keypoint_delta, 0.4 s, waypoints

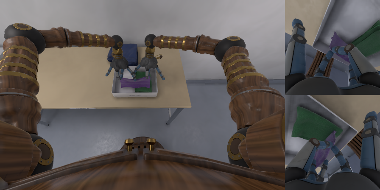R 42 753 564, -4 97 -24, -20 -24 -95, 0, tips 0 -12 174, 129 0 171, 0 7 173, -116 0 177. L -172 756 558, -4 97 -24, 20 24 95, 0, tips 0 10 175, 123 0 175, 0 -8 173, -115 0 177. Base. Camera 1702, 0 89 46, 100 0 0

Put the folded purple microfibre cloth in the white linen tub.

R497515529504503520503507519t500505497i500500499m500492495r500500500 L497516529504503519503506519t500495496i506500495m500509494r500500500 B500500500
